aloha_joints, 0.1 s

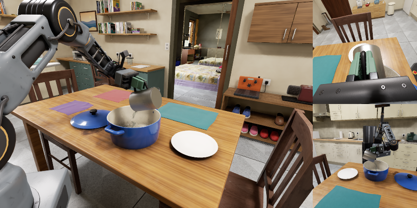R joints 21 47 77 -67 97 128, 457 -339 1021, -63 -74 -25, -76 65 0, 10. Torso joints 478. Camera -204 -248 1191, 91 -21 -36, -22 -98 2
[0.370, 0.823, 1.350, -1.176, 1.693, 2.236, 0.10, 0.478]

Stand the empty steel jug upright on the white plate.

[0.364, 0.833, 1.345, -1.193, 1.712, 2.240, 0.00, 0.478]
